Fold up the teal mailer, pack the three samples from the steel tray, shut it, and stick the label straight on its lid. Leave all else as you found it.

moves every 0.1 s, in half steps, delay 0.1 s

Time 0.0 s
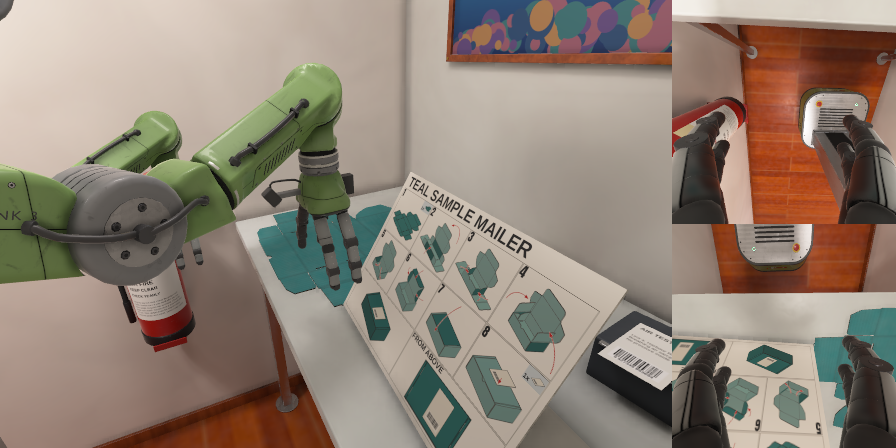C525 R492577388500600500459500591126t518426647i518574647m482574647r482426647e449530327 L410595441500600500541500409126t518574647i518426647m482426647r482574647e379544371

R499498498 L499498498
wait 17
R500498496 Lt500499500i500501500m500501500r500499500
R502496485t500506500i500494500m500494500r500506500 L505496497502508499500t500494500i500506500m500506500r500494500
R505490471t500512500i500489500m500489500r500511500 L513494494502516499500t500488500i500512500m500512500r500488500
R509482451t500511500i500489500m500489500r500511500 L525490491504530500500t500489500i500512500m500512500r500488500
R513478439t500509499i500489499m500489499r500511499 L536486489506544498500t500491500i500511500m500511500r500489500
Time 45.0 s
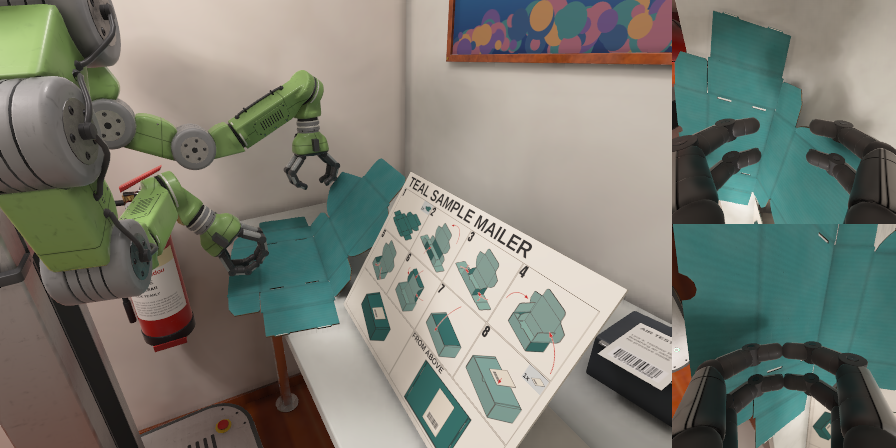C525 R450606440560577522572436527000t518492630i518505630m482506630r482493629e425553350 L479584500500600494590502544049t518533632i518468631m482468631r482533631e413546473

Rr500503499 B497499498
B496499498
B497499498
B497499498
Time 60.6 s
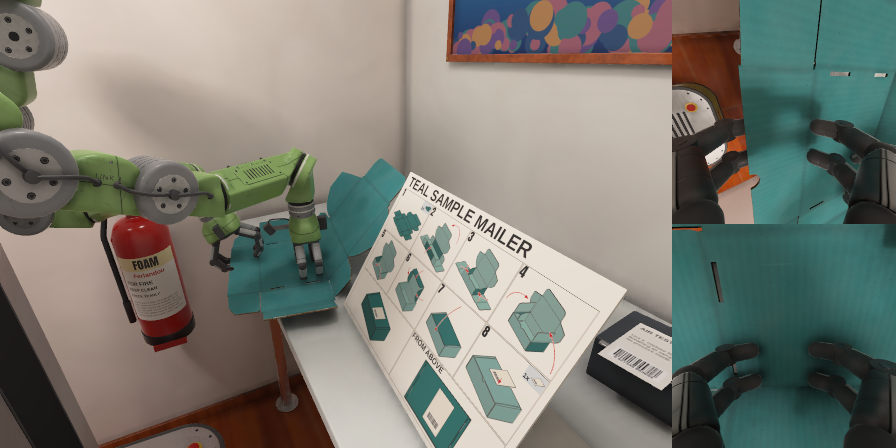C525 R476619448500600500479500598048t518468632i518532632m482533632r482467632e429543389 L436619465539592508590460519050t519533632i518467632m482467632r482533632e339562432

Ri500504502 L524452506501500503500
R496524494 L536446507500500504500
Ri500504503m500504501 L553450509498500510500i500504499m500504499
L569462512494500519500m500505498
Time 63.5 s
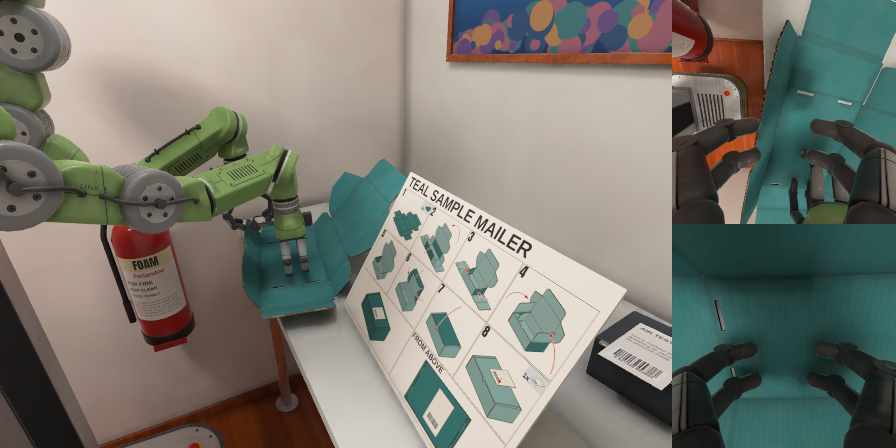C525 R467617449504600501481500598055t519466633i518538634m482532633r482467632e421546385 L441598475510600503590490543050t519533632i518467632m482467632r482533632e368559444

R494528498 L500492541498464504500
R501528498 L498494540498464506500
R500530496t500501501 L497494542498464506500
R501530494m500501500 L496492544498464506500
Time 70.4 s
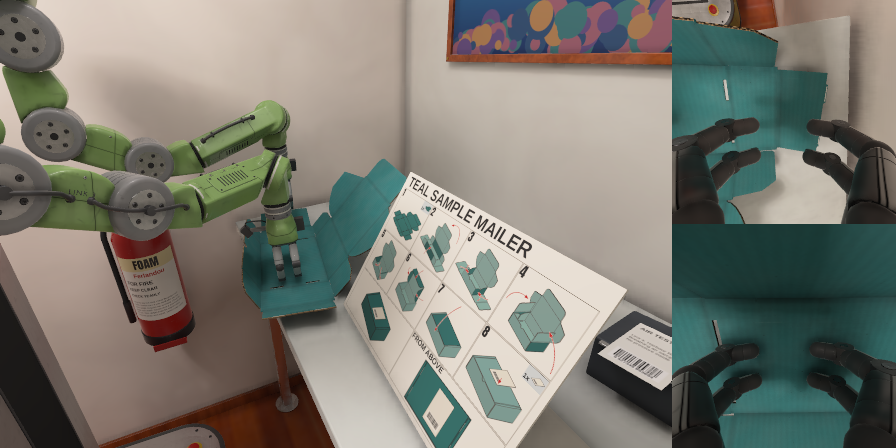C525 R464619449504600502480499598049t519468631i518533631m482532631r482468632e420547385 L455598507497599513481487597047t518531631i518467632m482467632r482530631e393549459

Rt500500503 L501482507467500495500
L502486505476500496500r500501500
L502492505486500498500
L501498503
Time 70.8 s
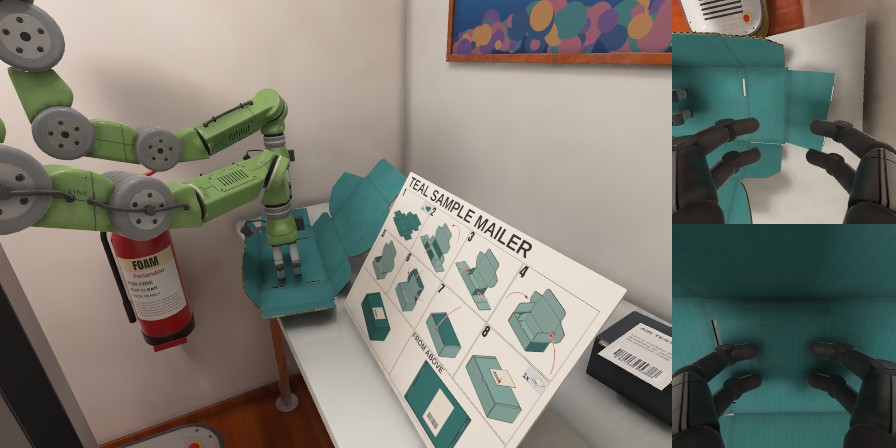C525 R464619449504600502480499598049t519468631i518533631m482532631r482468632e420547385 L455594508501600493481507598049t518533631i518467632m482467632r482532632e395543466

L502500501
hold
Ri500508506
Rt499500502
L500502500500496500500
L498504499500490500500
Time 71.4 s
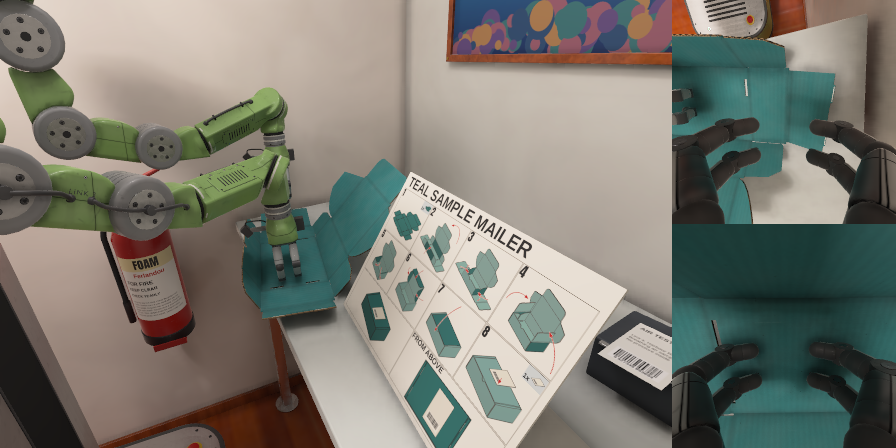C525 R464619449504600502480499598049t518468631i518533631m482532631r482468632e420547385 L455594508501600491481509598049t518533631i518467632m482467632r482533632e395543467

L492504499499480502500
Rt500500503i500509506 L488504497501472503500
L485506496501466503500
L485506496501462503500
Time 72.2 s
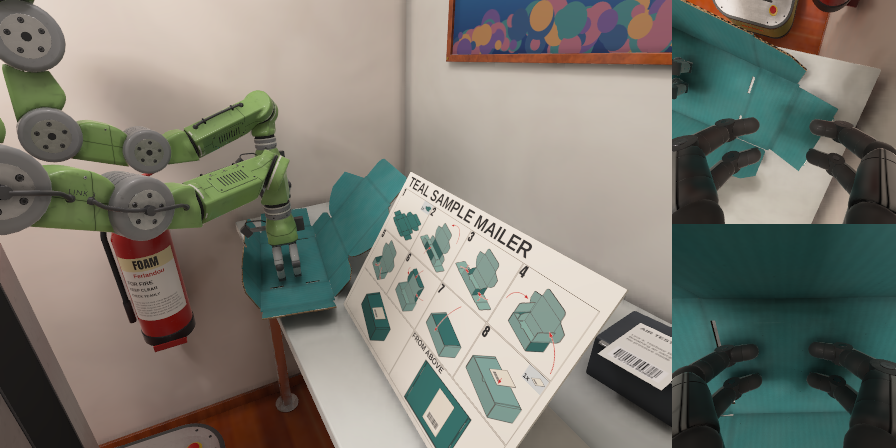C525 R464619449504600502480499598049t518468631i518532631m482532631r482468631e420547385 L449595507502600494442507581049t518533631i518467632m482467632r482533632e389544463

L486504496501464503500
L485504496501462503500
Ri500510506 L485506496501462503500
L486506496502462501500
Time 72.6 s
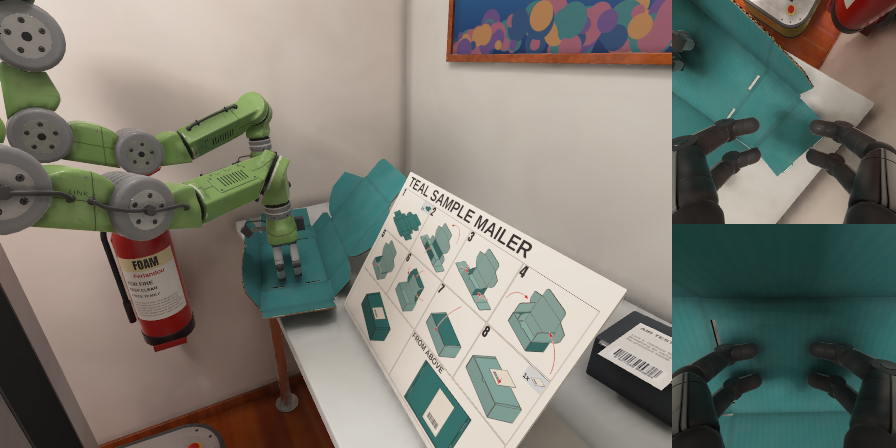C525 R465619449504600502480499598049t519468631i518533631m482532631r482468631e420547384 L446596506502600495422505562049t518533631i518467632m482467632r482533632e386544461

L486506498501462503500
L486504498499464502500
Rt500499503 L486504496499464502500
Ri500511506 L485506496501462503500
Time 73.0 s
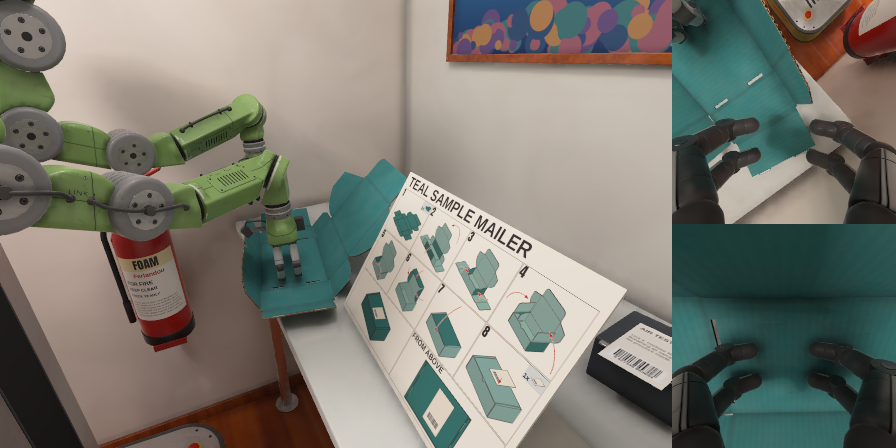C525 R465619449504600502480499598049t519468631i518533631m482532631r482468631e420547384 L442596505503600497407504537049t518533631i518467632m482467632r482533632e382543458

Rt499499503 L485506496501462503500
L485506496501462503500
Ri500511507 L486504496501464503500
L485508496501464503500
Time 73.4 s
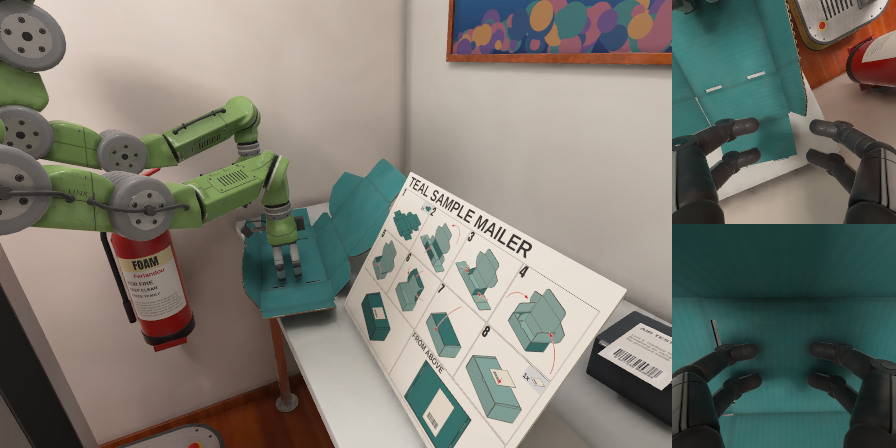C525 R464619449504600502480499598049t518468631i518533631m482532631r482468631e420547384 L438597504502600498400502509049t518533631i518467632m482467632r482533632e379543456

L480522496501466503500
L480540496501470503500
Rt500499503 L494564498501482503500
L514578502500494500500
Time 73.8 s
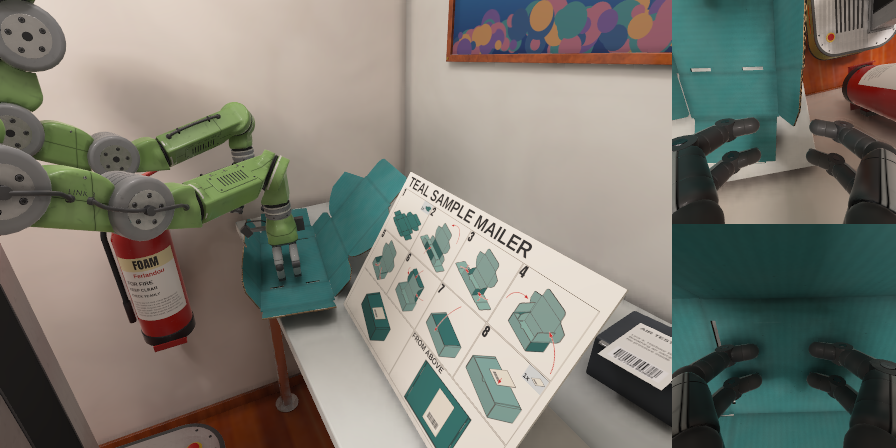C525 R464619449504600502481499598049t518468631i518533631m482532631r482468631e420547384 L434602502501600499401501484049t518533631i518467632m482467632r482533632e376544453

Ri500512506 L534570508
L548548510
L558516507
L560490502
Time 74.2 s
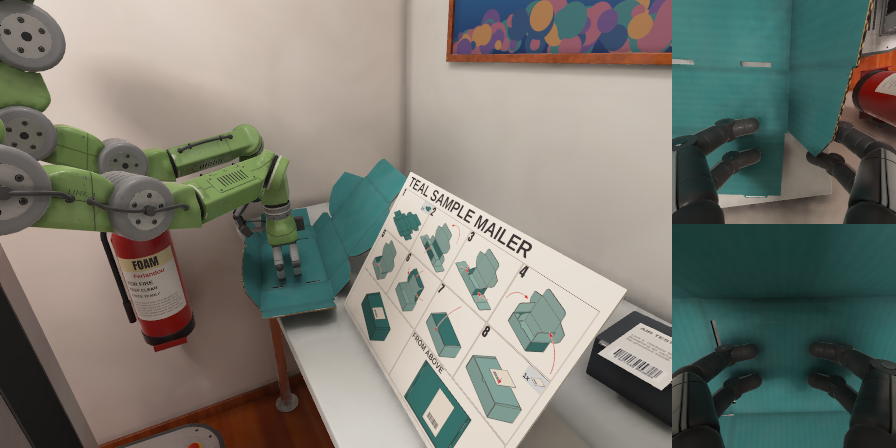C525 R464619449504600502480499598049t518468631i518533631m482532631r482468631e420547384 L439615503500600499402500481049t518533631i518467632m482467632r482533632e380548456

L559478490
L556478476
L548482464
Ri500513506 L539488456
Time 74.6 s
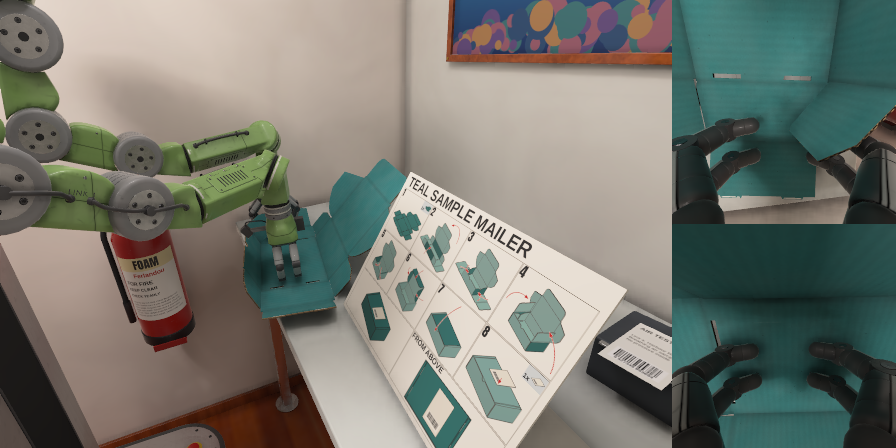C525 R464619449504600502480499598049t518468631i518533631m482532631r482468631e420547384 L451612501500600500402500481050t518534632i518467632m482467632r482533632e388545459

L527494457t501498500
L515498470
Rt500498503i500513507 L505502493
L496504520
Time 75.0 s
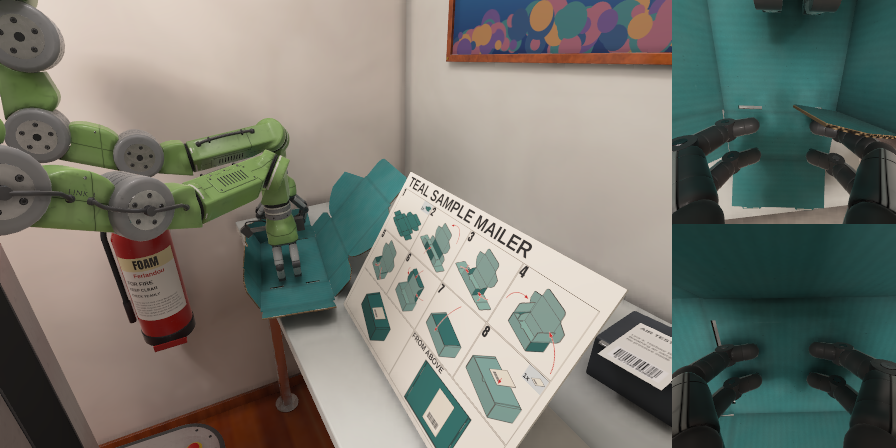C525 R464619449504600502480499598049t518468631i518533631m482532631r482468631e420547384 L457610493501600500402501482049t519532632i518467632m482467632r482533632e390544456

L488504549
L485500572
L492494584
L511488585t499501500
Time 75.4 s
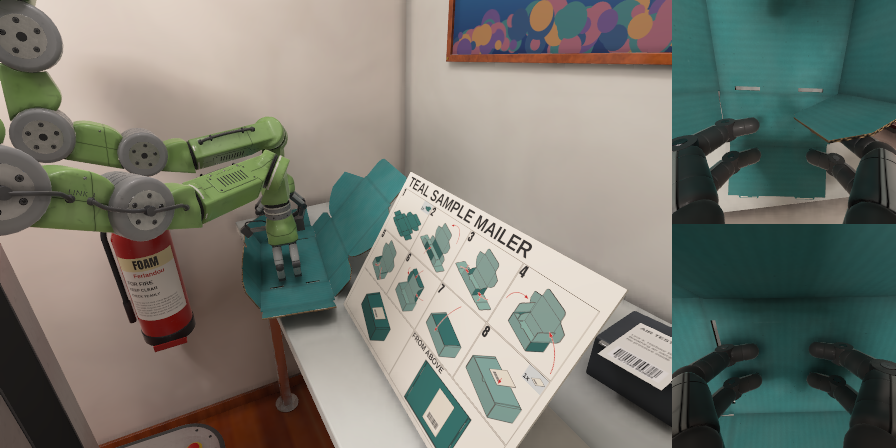C525 R464619449504600502480498598049t518468631i518533631m482532631r482468631e420547384 L455610502501600499402501482048t519532632i518467632m482467632r482533632e391544460

L548492566
Ri500514506 L583502544
L602508531
L602508522
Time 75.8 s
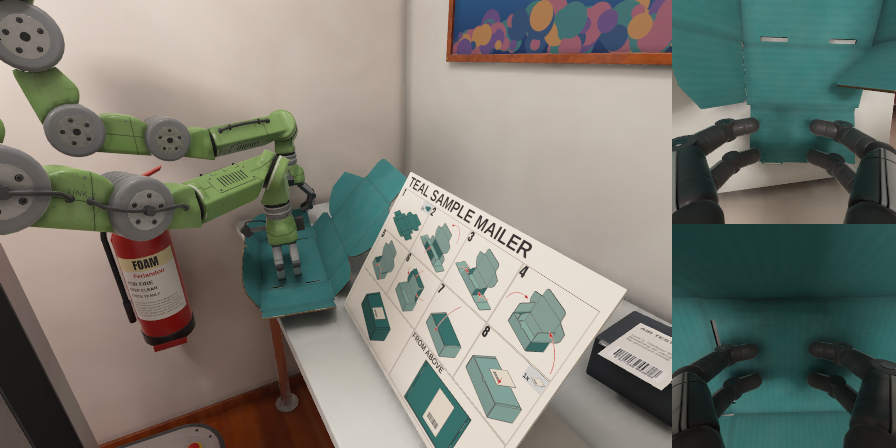C525 R464619449504600502480499598049t518468631i518532631m482532631r482468631e420547384 L463609516500600499402500481049t518533632i518467632m482467632r482533632e403538471

L583510490
L557514457
Ri500515507 L515528445
L477538451
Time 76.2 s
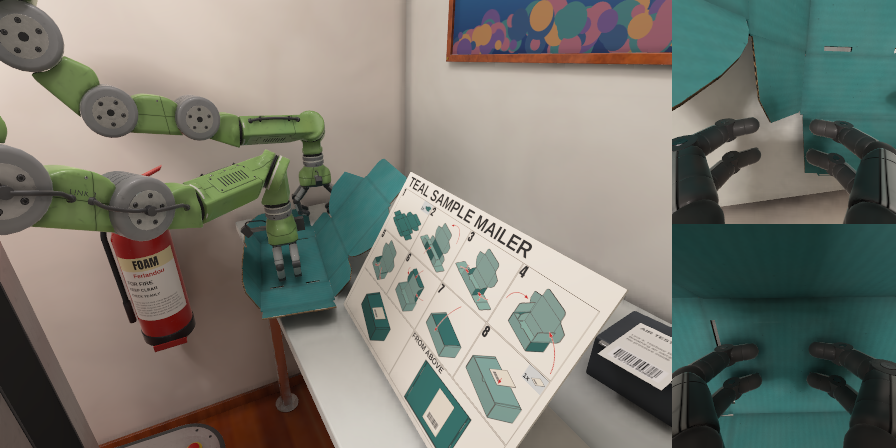C525 R464619449504600502480499598049t518468631i518532631m482532631r482468631e420547384 L481611514500600499402500481049t518533632i518467632m482467632r482533632e417530476

Rt500498504 L458524467
L452498480
Ri500515507 L456478481
L464470472
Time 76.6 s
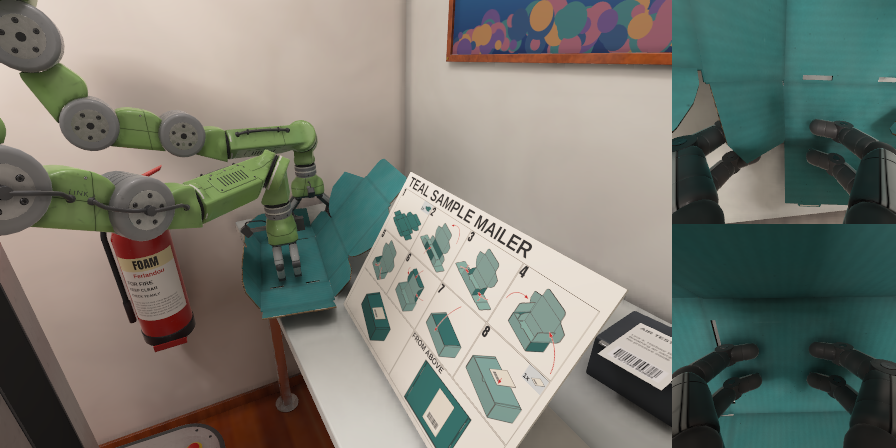C525 R464619449504600502480499598049t518468631i518533631m482532631r482468631e420547384 L473614507501600500402501481050t518533632i518467632m482467632r482533632e408538468

L475472461
L486478452
L497486457i500502499
Ri500516507 L503494467i500502499
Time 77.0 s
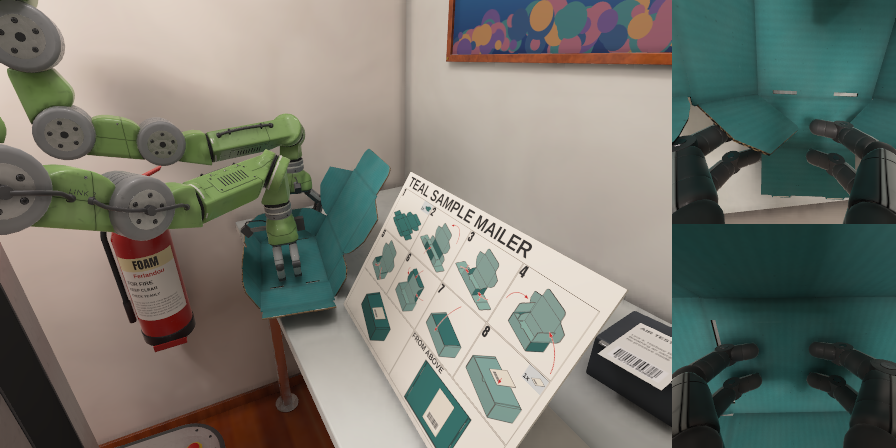C525 R465619449504600502480499598049t519468631i518533631m482532631r482468631e420547385 L467609499501600500402501481051t518533632i518466632m482467632r482533632e400539462

L506498481i500502499
hold
L504502495
L503502497
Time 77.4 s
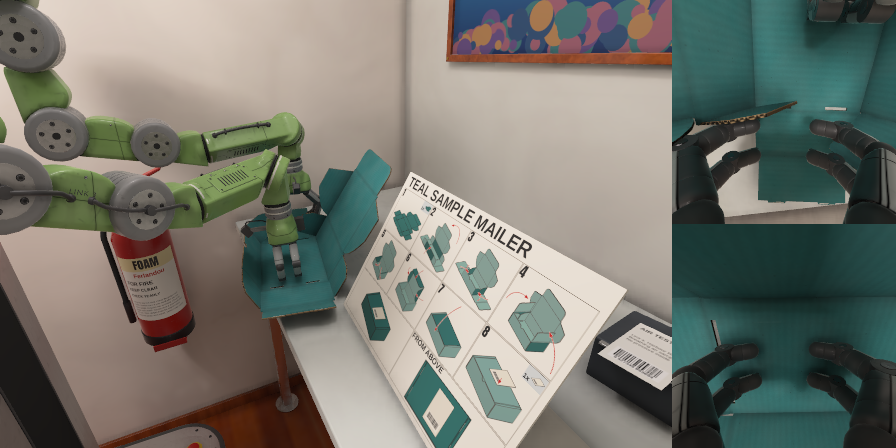C525 R465619449504600502480499598049t519468631i518533631m482532631r482468631e420547385 L467608495501600499402501480048t518533632i518468631m482467632r482533632e399539460

Li500499500
hold
L503502499
L503502508
Rt500497503 L502502520i500499501
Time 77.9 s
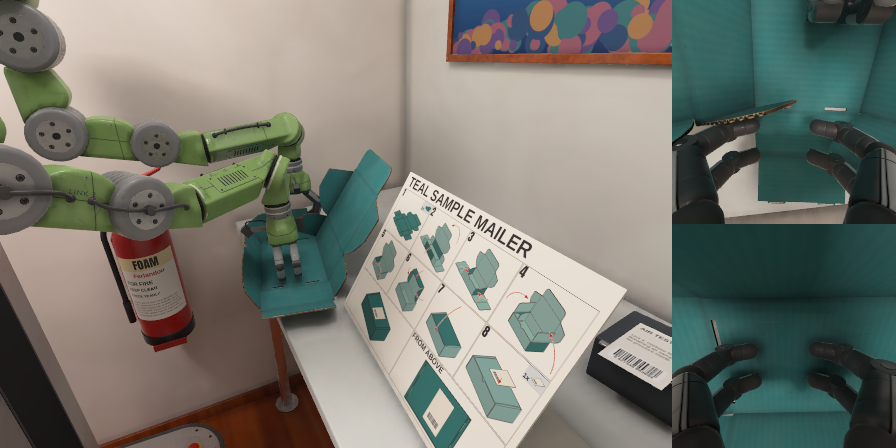C525 R465619449504600502480499598049t519468631i518533631m482532631r482468631e420547384 L467608495501600499402501481049t518533632i518468631m482467632r482533632e399539460

L497502542
L493500562i500499501
L487488577497502501500
L482474577493504501500
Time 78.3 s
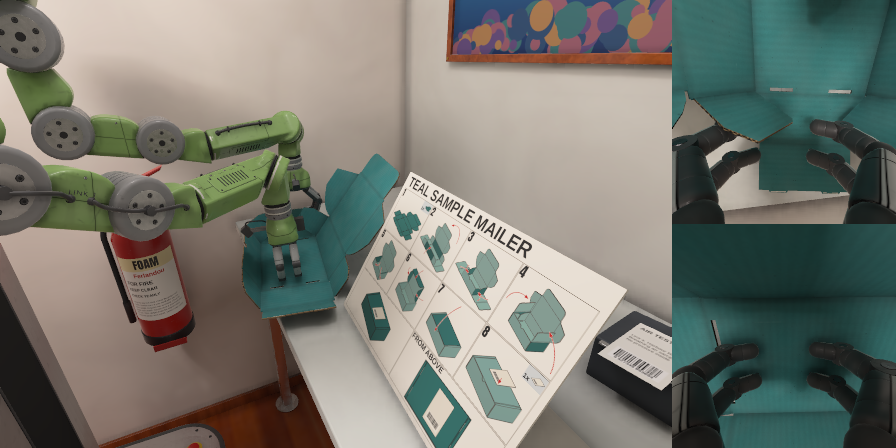C525 R465619449504600502480498598049t519468631i518533631m482532631r482468631e420547384 L466607503501600499402501481050t518533632i518467632m482467632r482533632e400538464

L478468551484508502500
L476470520477510503500
L476472501472512503500
L476474494470512504500
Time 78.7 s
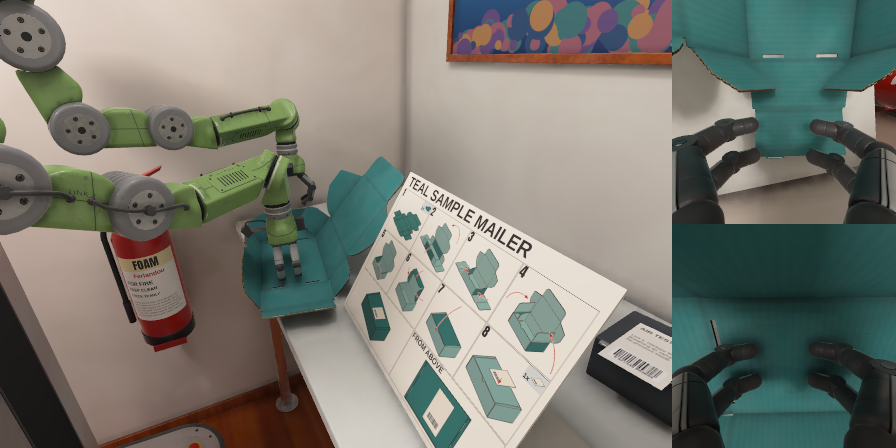C525 R465619449504600502480499598049t519468631i518533631m482532631r482468631e420547384 L461601513499599488401498486050t518533632i518467632m482467632r482533632e402533473

L478478495472512505500e510474533
Ri500517506 L484480497476510505500e510482528
L488488497483508504500e507488520
L494492498490504502500e505488513
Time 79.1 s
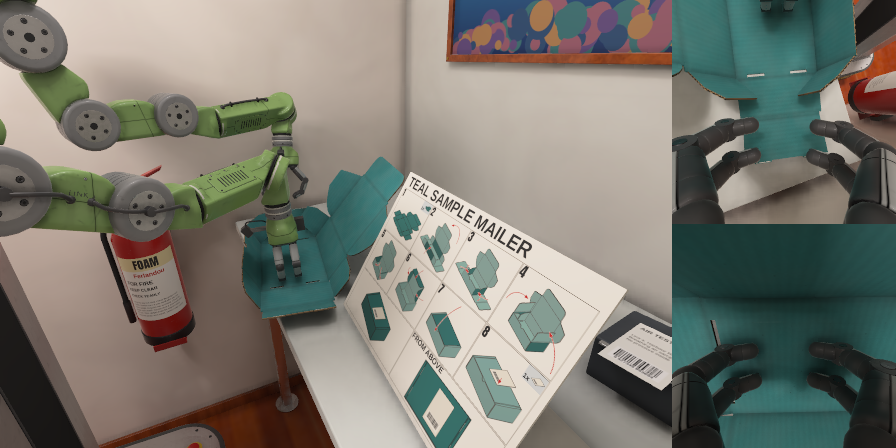C525 R465619449504600502480499598049t519468631i518533631m482532631r482468631e420548384 L456596512495595469400493496050t518533632i518467632m482467632r482533632e403527480

L496498498495502502500e503494508
Le501498503
hold
hold
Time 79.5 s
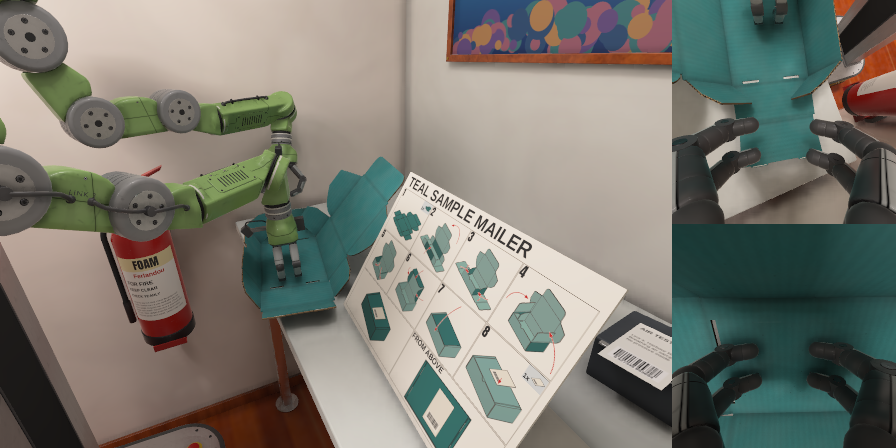C525 R465619449504600502480499598049t519468631i518533631m482532631r482468631e420547384 L454594511493593465400492499050t518533632i518467632m482467632r482533632e404526481

R494532493 L497502501 B500500499
R489532495497500497500 L488502502500498500500 B502502495
R480532496497496497500 L478502501500494500500 B505504489
R475532498496496498500 L468502504498494499500 B507506485
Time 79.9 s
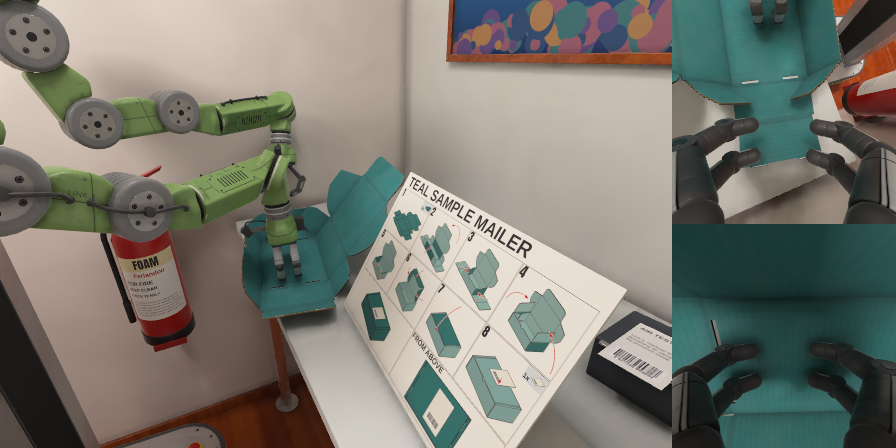C525 R465619449504600503480498598049t519468631i518533631m482532631r482468631e420548384 L454594511493593465400492498050t518533632i518467632m482467632r482533632e404526481

R472532499496496498500 L464502505497494501500 B507508483
R472532500496494499500 L464502505499494502500 B507508483
R472532500497496497500t499496504i500516507 L466502504500494500500 B507507484
R477532498497498497500t499496504 L473502503500496500500 B506505488
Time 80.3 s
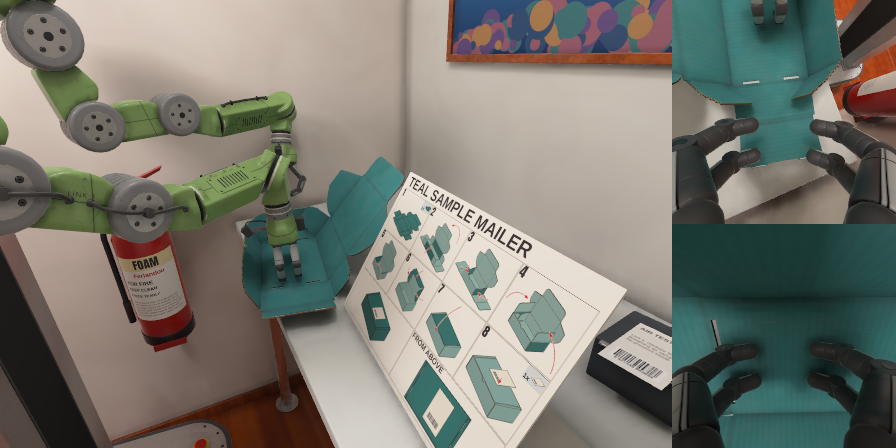C525 R465619449504600502480498598049t519468631i518533631m482532631r482467631e419548385 L454594511493593465400492498050t518533632i518467632m482467632r482533632e404528481

R485532495 L487502500499498502500 B503503493
R492532493497500497500 L496500501
hold
Rt500496504
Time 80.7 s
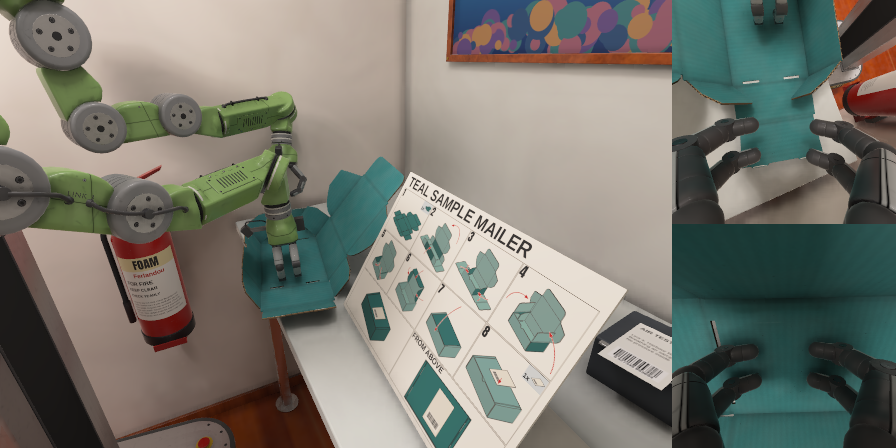C525 R464619449504600502481499598049t518468631i518532631m482532631r482467631e419549385 L454594512493593465400492499050t518533632i518467632m482467632r482533632e404528481

hold
L502502501
Ri500517506
hold
Ri500518506
hold
Rt500496504
R500500500500500500500 Lt500502501i500498501m500498501r500502501
Lt500517507i500483508m500483508r500517508
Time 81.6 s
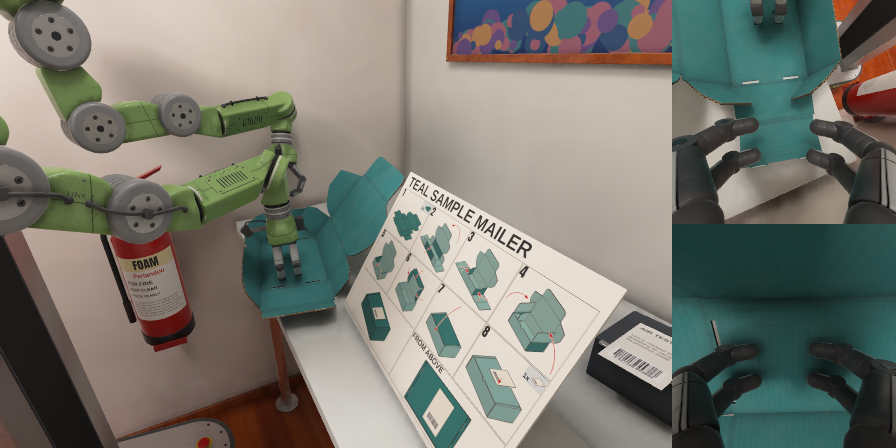C525 R465619449504600502481499598049t518468631i518533631m482532631r482467631e419549385 L454594511493593464400492499050t518533632i518467632m482467632r482533632e404528481

Lt500541507i500458508m500457509r500543509
Rt500501499i500506502 Lt500556498i500441499m500441499r500559499
Rt500502498i500504501 Lt500549490i500450491m500450491r500550491
Rt500502498i500501501 Li500469487m500469487r500531487
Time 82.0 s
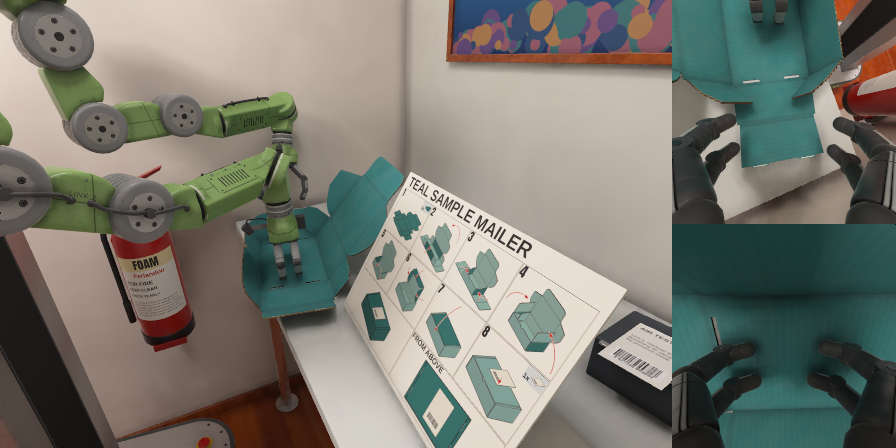C525 R465618450503600503480498598062t518465634i518543635m482532631r482467631e419548385 L455595512493593464400492499125t518571640i518429642m482430642r482570642e404528481

Ri500499500 Lt500513492i500487491m500486491r500514491
Rt500501499i500498500 Lm500494496r500506496
Ri500496500
R497510495i500495500 L501504496
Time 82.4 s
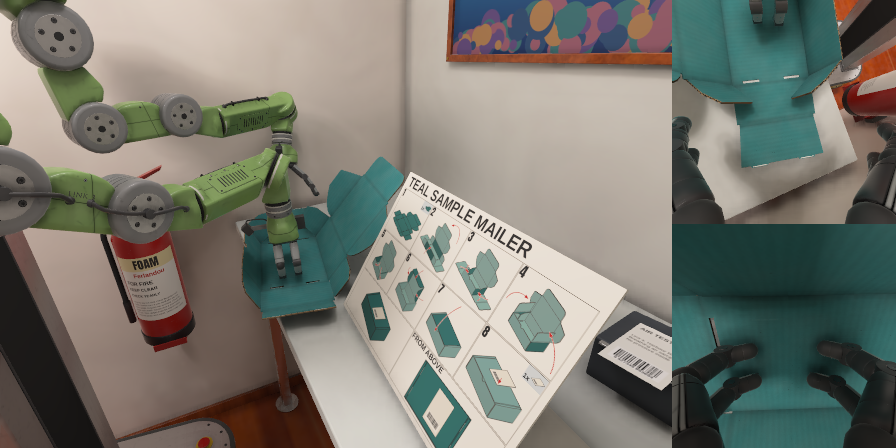C525 R465618450504600503481497598059t518467632i518541634m482532631r482467631e419548385 L455595512493593464400492499126t518600628i518400630m482399630r482601629e404528481

R496516492496500499500i500493499 L508514496498500499500i500497498
R496522488i500493499 L518530498496500499500
R496528486494502498500i500492499 L532552498494500500500
R494530485t500500501i500491500 L537564489488500498500
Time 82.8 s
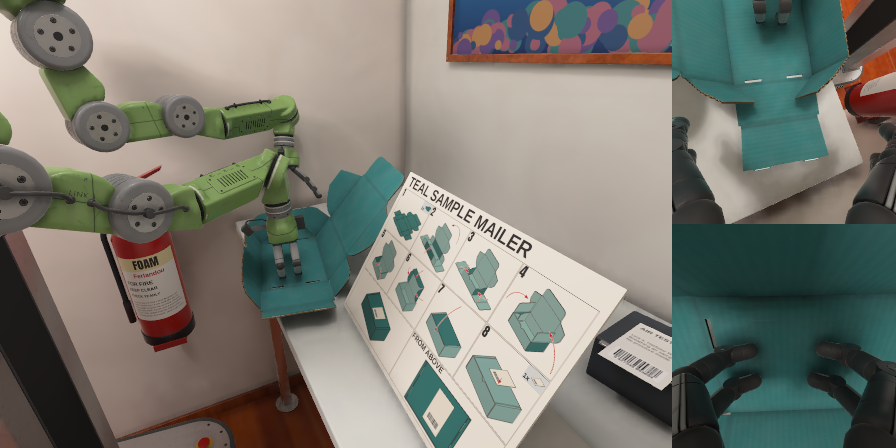C525 R465619450504600503481497598056t518468631i518539632m482532631r482467631e419548385 L457598512493593463400492499126t518600627i518398629m482397629r482603629e406529482

R494530487i500491501 L533564471479500495500
Ri500491502 L524556455473500493500
Rt500500503i500490502 L515540444471500492500
Rr500500501 L509526442471500492500
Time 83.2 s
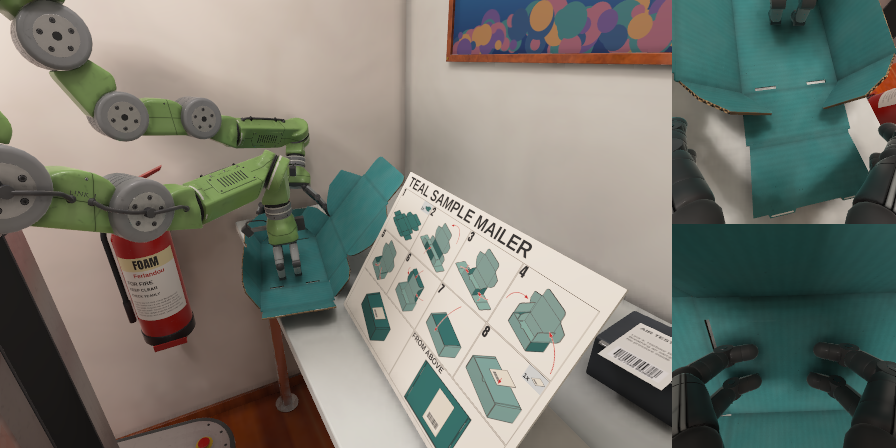C525 R465619450505600502482498598053t518467630i518536630m482532631r482467631e419548385 L463611506494586449400494500126t518600627i518397628m482397629r482602629e414532488

Rt500500504i500490503 L503516446471500492500
Re497506497 L491510457479498495500e482546490
Rt500499504r500499501 L472504471e456556468
Rt500499504i500496503r500499501e496514494 L458502473498494499500e449540464
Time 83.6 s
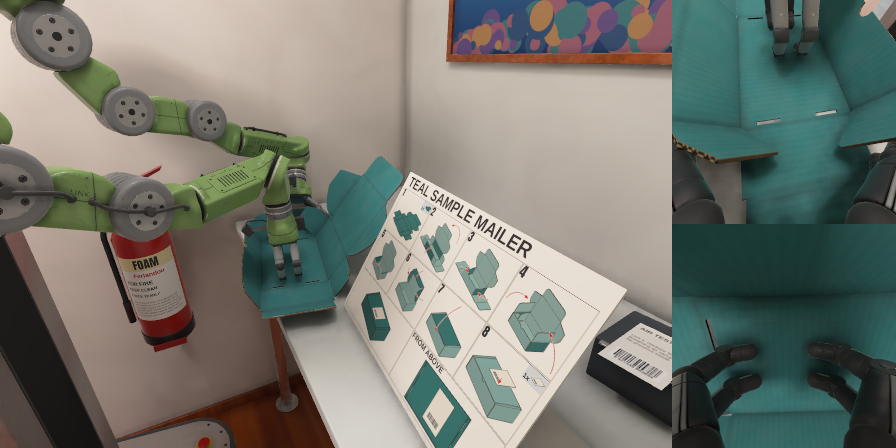C525 R465619450504600502482499598047t518468630i518530630m482532631r482468631e419548386 L464615495499574433400498500126t518600627i518397628m482398629r482602629e414536489

Rt500499504r500499501 L468500475498488499500
Rt500500504i500499503 L480504472496482499500i500502502
Rt500500504i500500503r500499501 L491504470494480498500
Rt500500505i500500504 L498502474494484500500
